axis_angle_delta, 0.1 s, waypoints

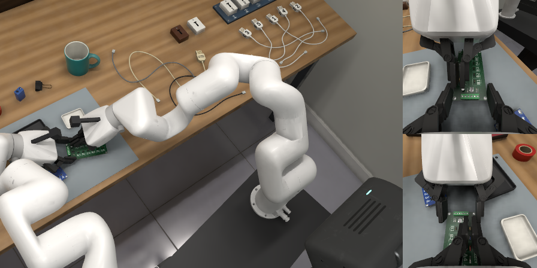R 608 22 40, 36 64 -68, 87 -49 0, 6. L 613 66 25, -41 -74 -53, -87 49 0, 59. Camera 86 373 1309, 19 -45 -87, -72 -67 19

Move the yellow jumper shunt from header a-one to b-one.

right position: 0.0 0.0 -0.1; gripper: 0.0
left position: -0.1 0.1 -0.4; rotation: 0.44 0.19 0.88 0.7; gripper: 4.8
